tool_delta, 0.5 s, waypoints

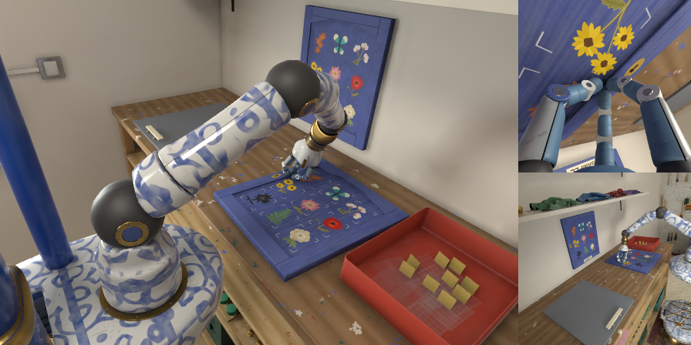R 123 559 895, -31 88 35, -62 -47 63, 7, tips 0 -12 146, 10 5 147, -10 6 146. Base. Camera 593, 2 53 85, 100 -3 0

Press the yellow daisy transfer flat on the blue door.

R507496498500500500501t500499500i500500500m500500500 B500500500
